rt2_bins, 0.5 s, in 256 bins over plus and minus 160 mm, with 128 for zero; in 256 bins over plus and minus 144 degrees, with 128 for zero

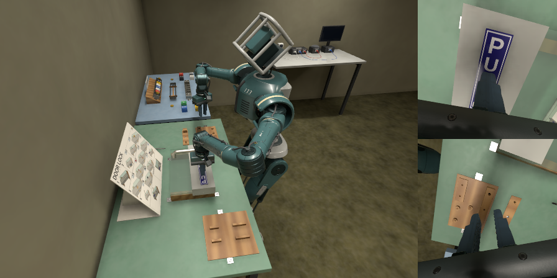R 322 -133 227, 1 1 -100, 86 51 1, 22. L 366 229 101, 1 0 -100, 100 1 1, 0. Base. Camera 430 1019 887, -10 -80 -59, -99 13 -1

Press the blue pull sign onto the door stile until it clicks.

0 128 128 128 128 128 128 205 129 128 138 128 128 128 254 128 128 128
